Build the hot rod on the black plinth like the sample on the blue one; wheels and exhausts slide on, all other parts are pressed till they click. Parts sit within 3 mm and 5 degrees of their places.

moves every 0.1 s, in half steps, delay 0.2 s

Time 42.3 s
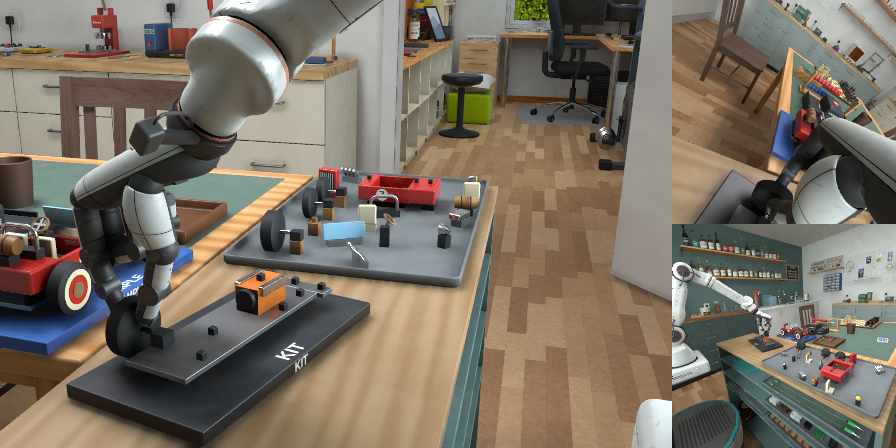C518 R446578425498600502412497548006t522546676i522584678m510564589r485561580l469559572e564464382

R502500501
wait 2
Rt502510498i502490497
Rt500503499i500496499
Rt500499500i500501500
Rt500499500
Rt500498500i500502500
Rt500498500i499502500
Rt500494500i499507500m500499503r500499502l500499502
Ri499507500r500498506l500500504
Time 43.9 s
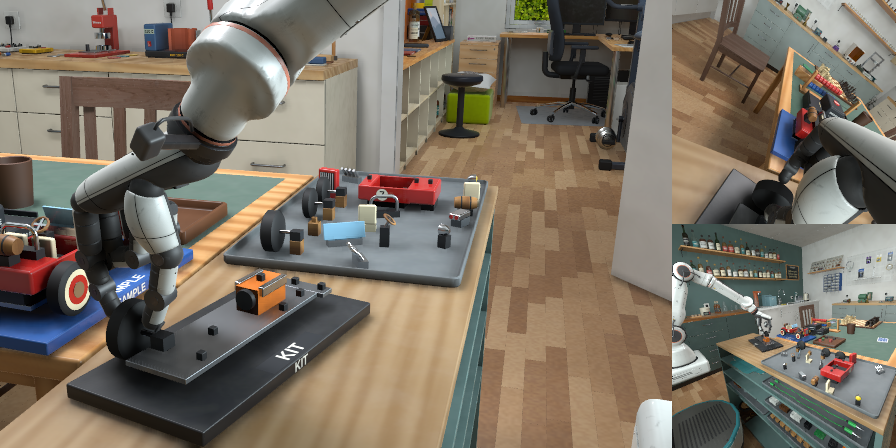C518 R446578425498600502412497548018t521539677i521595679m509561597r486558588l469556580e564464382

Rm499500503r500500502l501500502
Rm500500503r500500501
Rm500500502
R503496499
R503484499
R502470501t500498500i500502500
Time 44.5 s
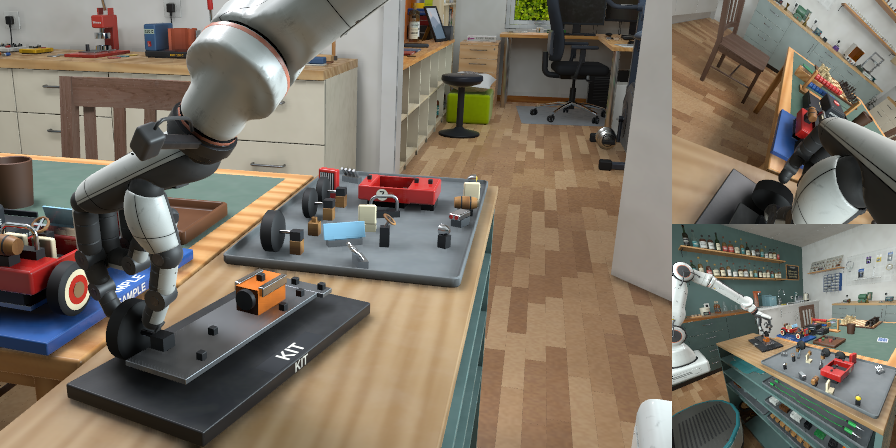C518 R446578425498600502412497548018t521539677i521595679m509561605r486557594l470556584e564464382

R502454501t500494500i500505500
R504448501
R509458510500502500500
R519476523500508500500
R534488544498514499500
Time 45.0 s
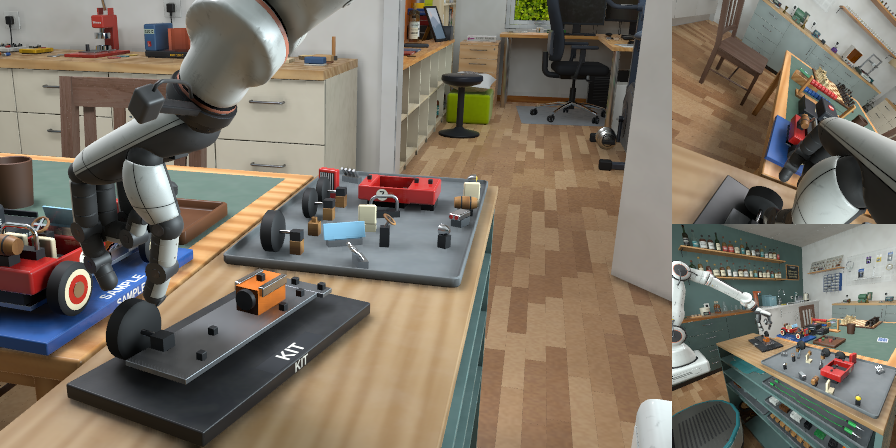C518 R446569425498600502413497548025t521534677i522598679m509562605r486557594l470556584e568463381

R548492562498518499500
R560494582501524498500
R567494590501528498500
R571496596501530498500
R571496596501528498500
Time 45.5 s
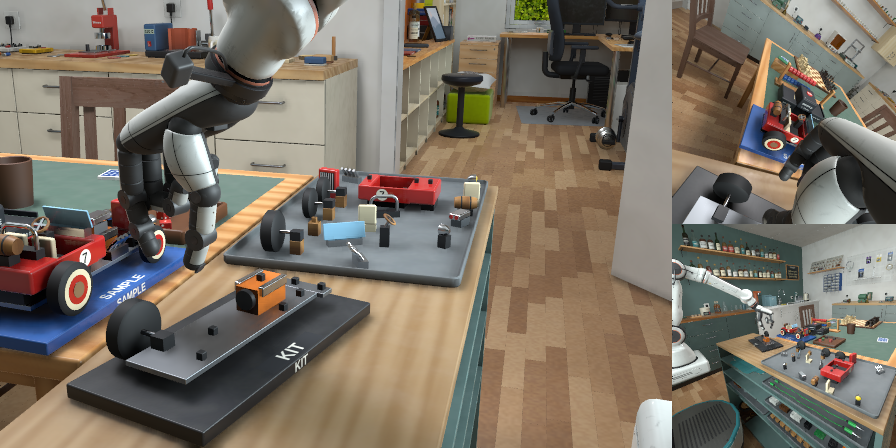C518 R458566441498600502422498563026t521533677i522599679m509562605r486557594l470556584e574461382

R573498596501528498500
R572502594501528498500
R571508596501530498500
R571514596501530498500
R571518596501528498500
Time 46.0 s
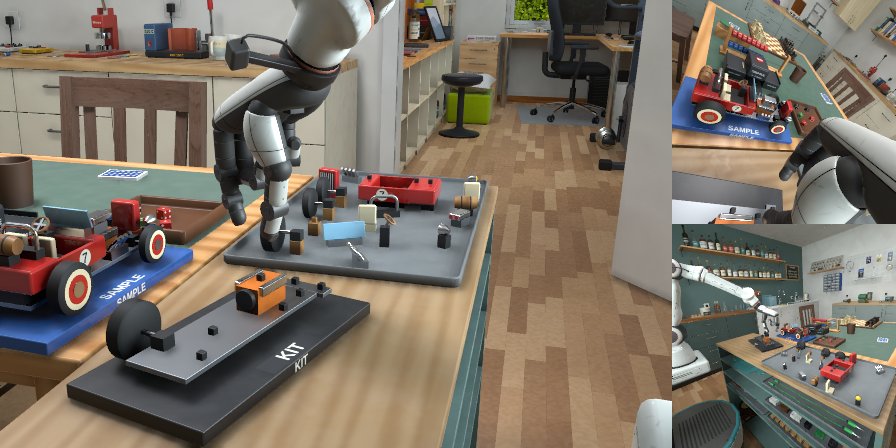C518 R477566467499600500441499581027t521533677i522599679m509562605r486557594l470556584e577461385

R571518596503528499500
R570520593503528497500
R567520590501528496500
R557526577501524498500
R543528558503518499500
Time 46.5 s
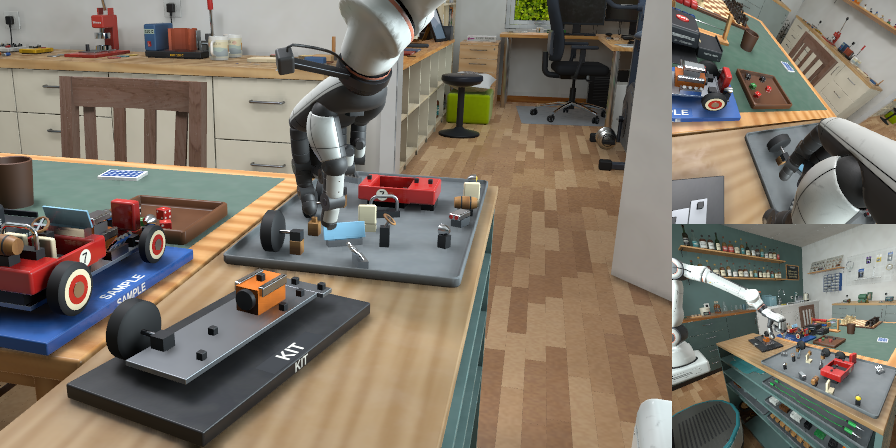C518 R496571493500600499465500594027t521533677i522599679m509562605r486557594l470556584e574463394

R529522540503512499500
R517514522503508499500
R509508510
hold
hold
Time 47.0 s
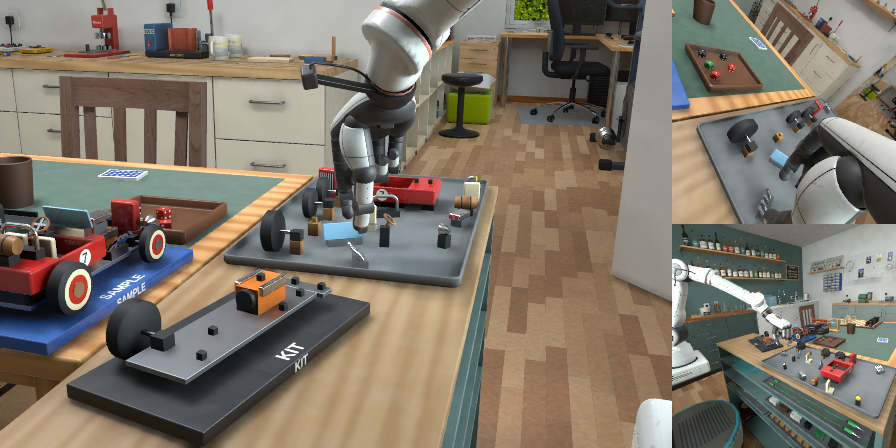C518 R505577505500600499478501597027t521533677i522599679m509562605r486557594l470556584e573465400

hold
hold
hold
hold
R501498498
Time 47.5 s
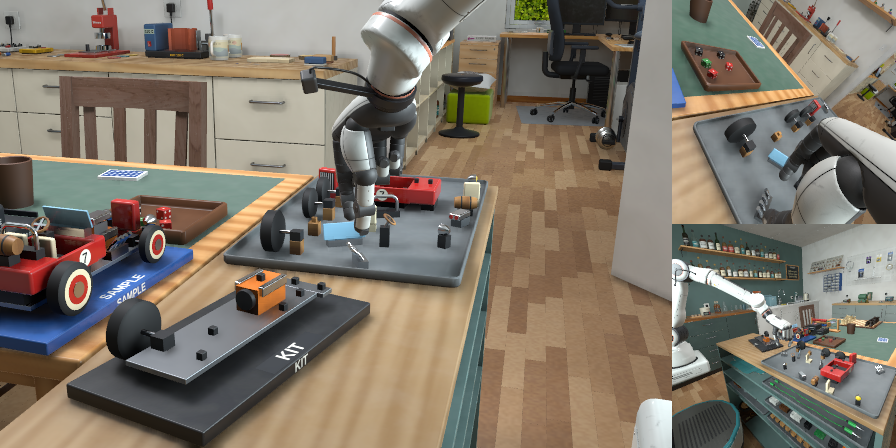C518 R505577505500600500478500597027t521533677i522599679m509562605r486557594l470556584e572465400

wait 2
R503508499
R503520497500502500500
R503528497
R501528498
R502528501
R503526499
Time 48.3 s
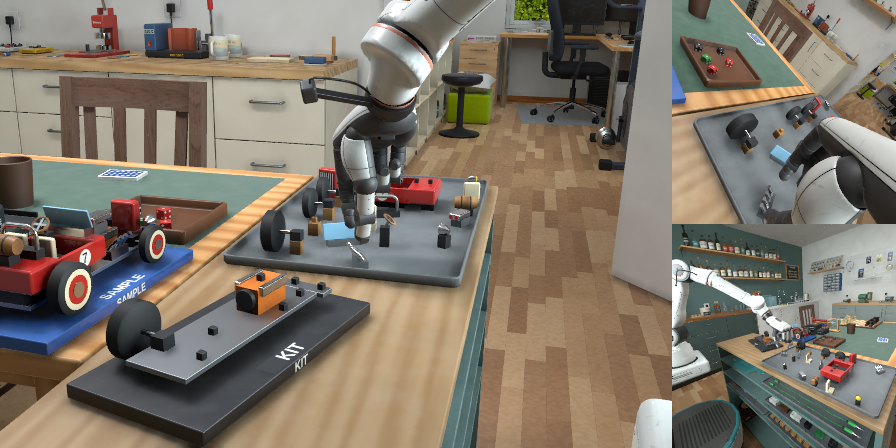C518 R506582505500600500479500598027t521533677i522599679m509562605r486557594l470556584e571466402

R501522498
R501518498
R501512498
R501506498
R501502498
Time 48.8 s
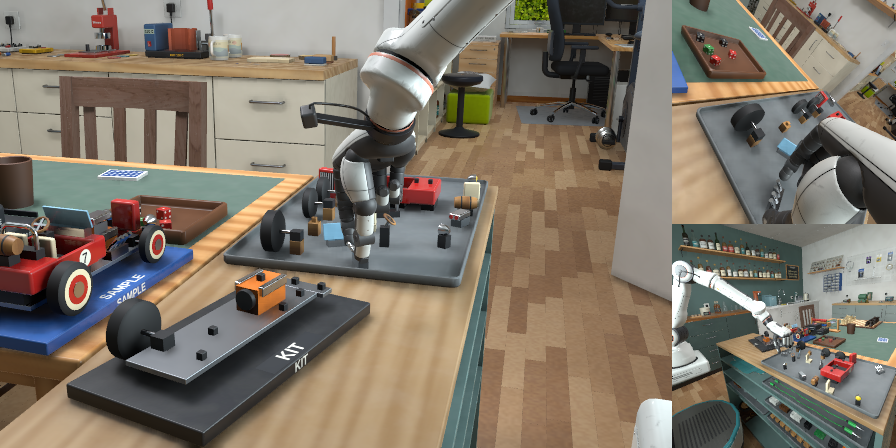C518 R506588505500600500479500598027t521533677i522599679m509562605r486557594l470556584e569468404

hold
hold
Rt500505500i500495500
Rt500507500i500493500
Ri500493499
Rt500505500i500493499
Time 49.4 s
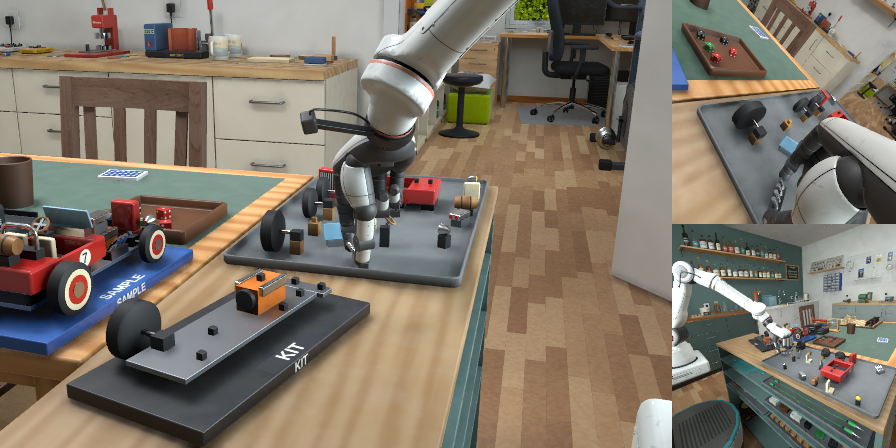C518 R506589505500600500479500598025t521533677i522599679m509562605r486557594l470556584e569468404

Rt500500499i500497499
Rt500506498i500493498m500500499r500500499l501500499
Rt501511497i502488497m500500495r500500496l501500496
Rt501515497i502487497
Rt501514497m500500495r500500496l501501496
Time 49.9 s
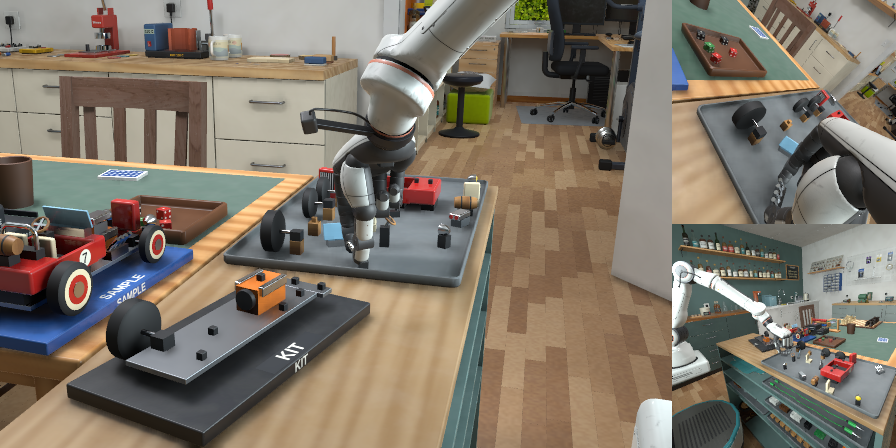C518 R506589505500600500479500598017t521538676i522592678m509562604r486557593l470556584e569468404

R501494498m500500496r500500496l501501496
R501488498m500500496r500501496
R500480500m500500496r500501496l500501497
R500474500m500500496r500501496l500501497
R503470499m500500496r500501496l500501497
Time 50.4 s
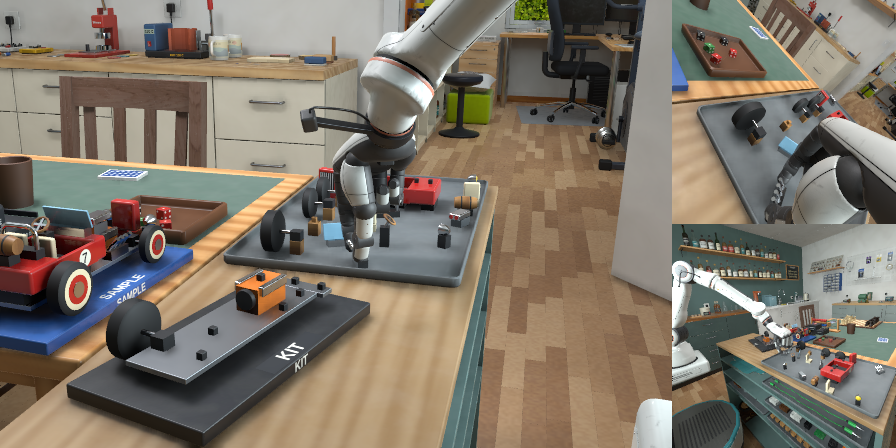C518 R506588505500600500479500598016t522539676i522591678m509562597r486557586l470557577e570467403

R503470499m500500496r500501496l500501497
R501482498
R501492498m500501497r499502498l500501498
hold
hold
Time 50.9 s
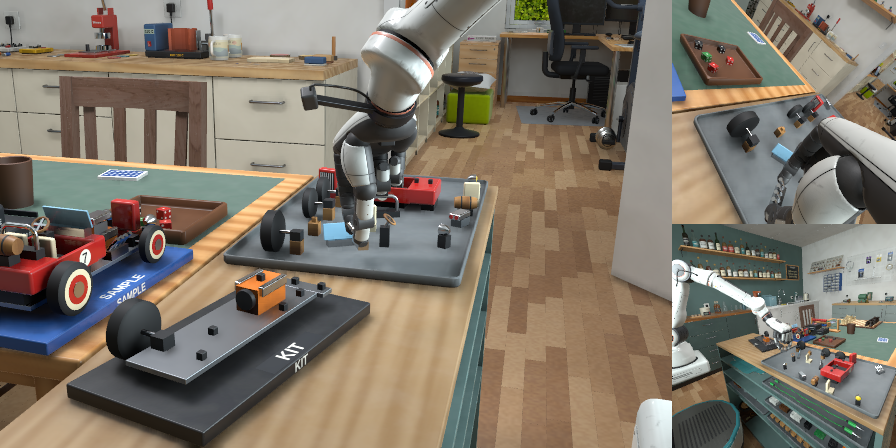C518 R506582505500600500479500598016t522539676i522591678m509562591r486559581l469559573e571466401

R494484489500504500500m500501499r500502499
R484470474500510500500
R467460452501518498500
R450460430501526498500
R438462413499532497500
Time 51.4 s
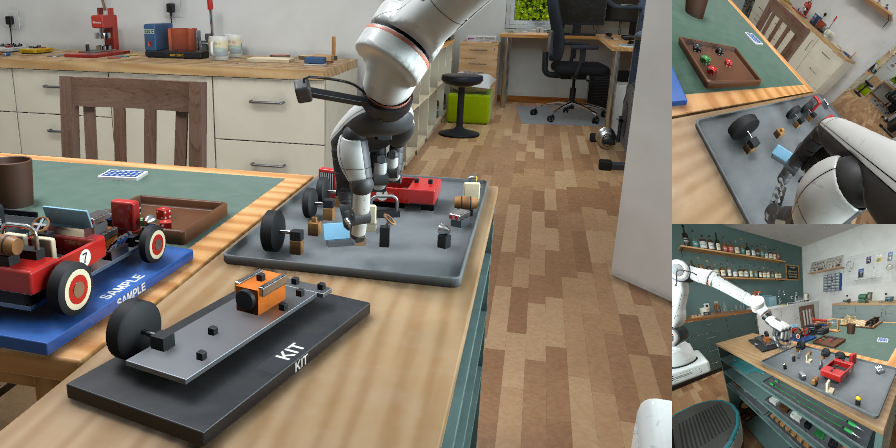C518 R503578501500600500484500599017t521539676i522591678m509564589r486561579l469559572e571465397

R434466402497536497500
R429468398497538497500
R428470395497540497500
R431480399496538499500
R434490402496536499500
